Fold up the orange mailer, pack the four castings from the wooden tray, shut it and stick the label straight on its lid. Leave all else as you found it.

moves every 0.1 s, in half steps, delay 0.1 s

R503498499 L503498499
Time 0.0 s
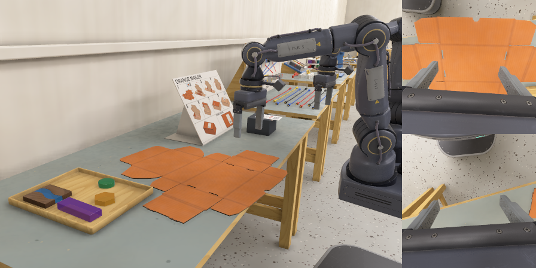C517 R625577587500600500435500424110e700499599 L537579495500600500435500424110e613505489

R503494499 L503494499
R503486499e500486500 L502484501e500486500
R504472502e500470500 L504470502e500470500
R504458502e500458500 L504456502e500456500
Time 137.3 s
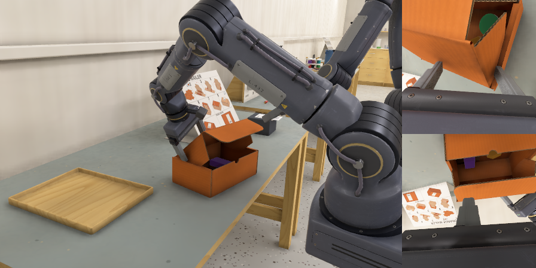C517 R545568494439561551433495426000e623467479 L496591494534586538443551436094e502503408

R426512460491500500500
R455526478
R476540495
R492546507499500502500
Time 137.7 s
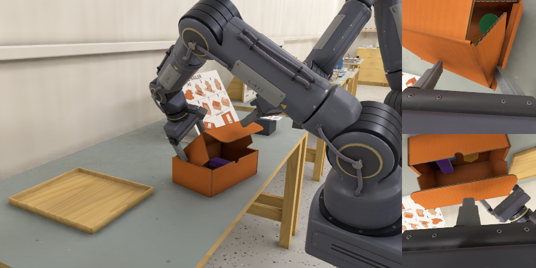C517 R529571485439564547433490426000e606471475 L496591494534586538443551436094e502503408

R495546511
R492540512
R489534514
R487528514 L503508499500502500500
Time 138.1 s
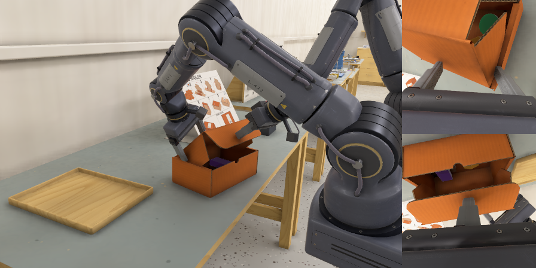C517 R527580487439564547433490426000e598475477 L496591494534586538443551436094e502503408

R489526513 L503508499497502501500
R490522511 L503510499496500505500
R491522509 L503512499495500506500
R494524508 L504514502490500511500
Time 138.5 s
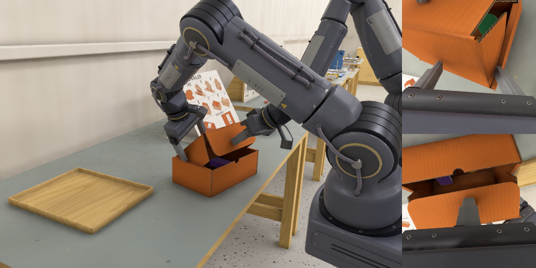C517 R524585490439564546433489426000e593479478 L497592494532588536441548435094e504502410

R496528505 L504516502485500513500
R499528502 L505518503481500515500
R503526499 L505520503481502517500
R506524496 L506520501482502518500
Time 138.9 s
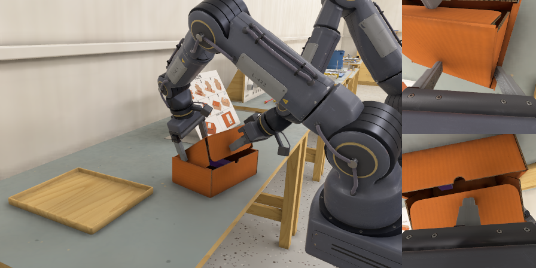C517 R524590490439564546433490426000e589481479 L497593495525593528439538431095e507500415

R507522495 L504520500483502516500
R504514495 L504516500489500510500
L503512499495500506500
L503508499
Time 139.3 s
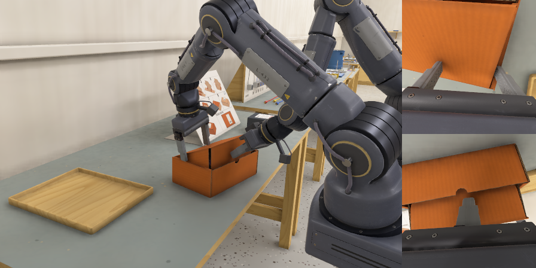C517 R525595489439564546433489426000e585484479 L497595495516597518435524428095e512499421

hold
hold
R520484485 L501510498496500505500
R543468474499500502526 L502512496492498507500
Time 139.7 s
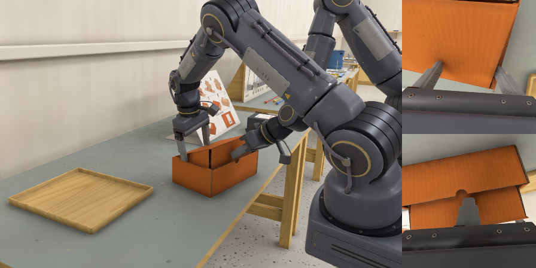C517 R525595489439564546433489426000e585485479 L497595495515597518435523428095e512498422

R559454493492504507500 L502514496488498512500
R561448530482508514500 L502514496485500513500
R557446570473510520500 L503516499484500515500
R555446598468512525500 L503514499484500515500
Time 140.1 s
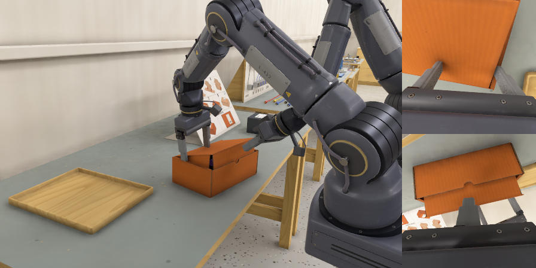C517 R535587488437564544432482429000e596477481 L497596495510599511434515426095e515498426

R553452610465514527500 L501510498485500513500
R553456610465516527500 L501508498488500512500
R551466605470516525500 L501506498491498509500
R550474604471518524500e592504525 L501504498494498508500
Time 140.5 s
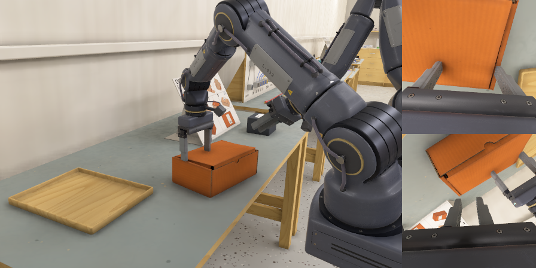C517 R547576512429561535432451446026e631473498 L497598495501600501433501426095e520499432

R551486605471520524500e568508520 L501504498495498506500
R555494607469524523500e558516526
R558504610468526525500e558526537 L500492500
R561510614465528525500e554534544 L504466502
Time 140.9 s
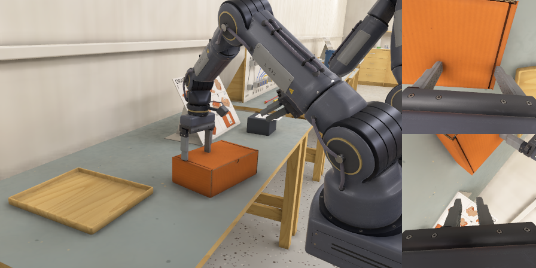C517 R556574531425557533434433464026e641475501 L498598495498600498434497425095e521498433

R564514615465530525500 L517440511500500500460
R566512616468530525500 L540426524501500498460
R566512616472526522500 L560428538501500498460
R564512615473522518500 L570428547503500499500
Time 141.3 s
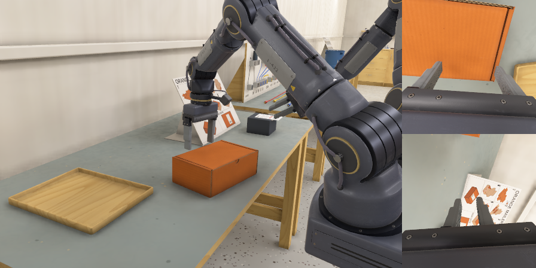C517 R568576555422551536443418495026e652482510 L501588498499600498434498425095e524495432

R567514615478518514500 L569432547503500499460
R567512615481514511500 L555444538504500497460
R567512615485510508500 L535466524501500498462
R565510614489506504500 L516486508
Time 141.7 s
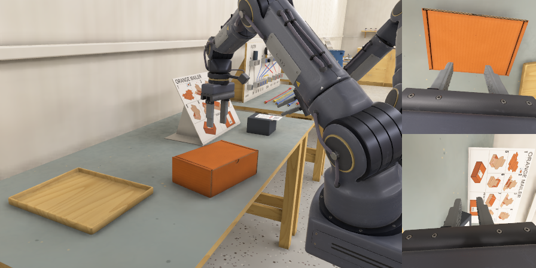C517 R581579579422549538453413516026e658490517 L514575507499600500434499425055e532492435

R565510614491504500500 L504496500
R566508612
R567508610496500498500
R561508603497500496500
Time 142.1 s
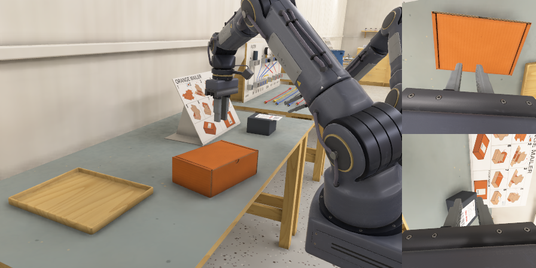C517 R595582603422551537455414523026e656499526 L516573509500600500434500425024e533492435

R550506589497500496500
R538502567
R526500543500500500500
R513498520
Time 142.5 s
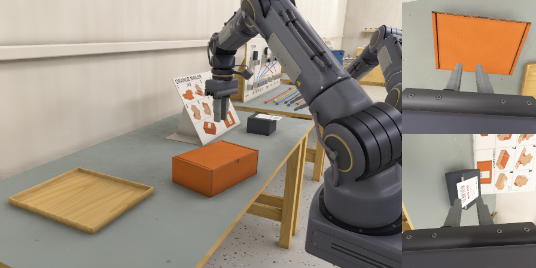C517 R605584622423553534453415525026e653511534 L516573509500600500434500425024e533492435

hold
hold
hold
hold
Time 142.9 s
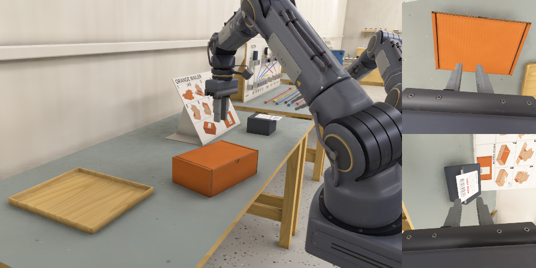C517 R607584625423553535453415525026e652514536 L516573509500600500434500425024e533492435

hold
R498496495 L499500497
Re504502500
hold
R501496498 L500498496
hold
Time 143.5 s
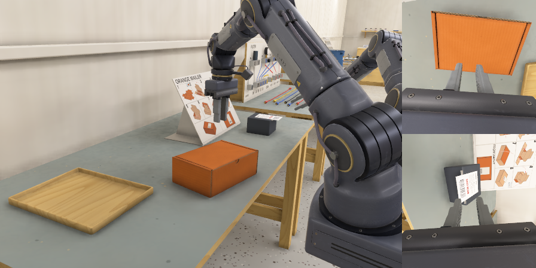C517 R606584624423553535453415525026e653514535 L516573509500600500434500425024e532492435

R499498497
R495514502506500512500
R488530506514500527500
R488548507519500538500
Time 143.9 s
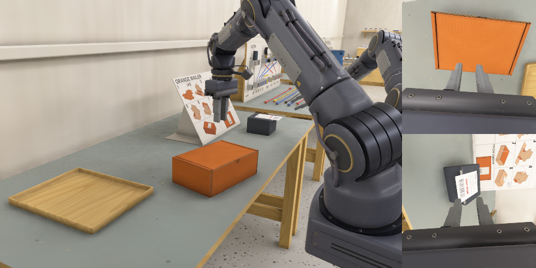C517 R606584625421551535455414523026e654515536 L516573509500600500434500425024e532492435

R485548508522500542500
R481548511522500542500
R478542514523500540500
R471532515518502531500
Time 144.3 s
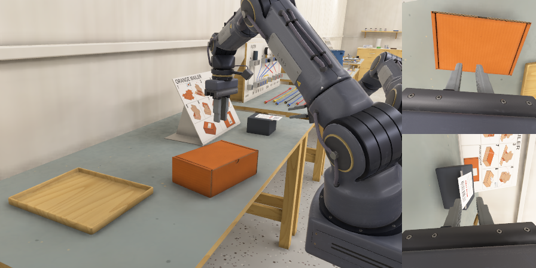C517 R602596627410518540484402509026e660541541 L516573509500600500434500425024e532492435

R464520516512502521500
R459506516507500512500
R460504514505500509474
R473500509
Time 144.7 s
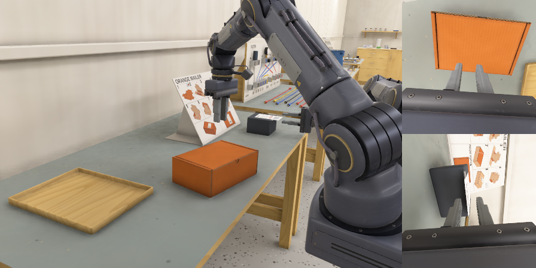C517 R595600631409502541498400501026e654555542 L516573509500600500434500425024e532492435

hold
R501496498
hold
hold
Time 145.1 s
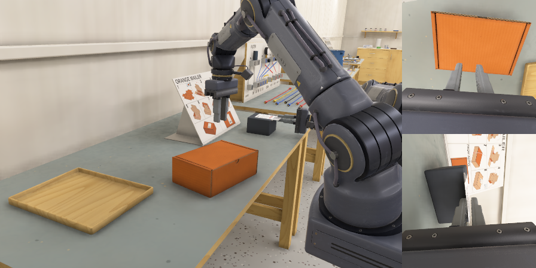C517 R592600632409500542500400500001e653556543 L516573509500600500434500425024e533492435

hold
hold
R503466495e515478501
R503436490
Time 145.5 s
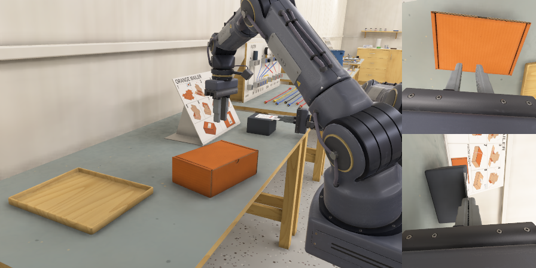C517 R592600632409501542500400500000e654555542 L516573509500600500434500425024e533492435

R494422471502502501500
R478438445
R460464414500504500500
R446484392500504500500
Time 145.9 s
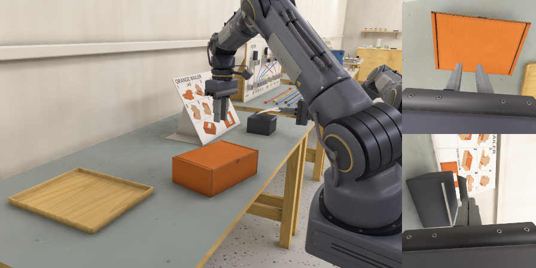C517 R591588627410500543500400500000e660541541 L516573509500600500434500425024e532492435

R438498376500506500500e541452475
R438500376500506500500e534474481
R437500374500504500500
R436498376500504500500
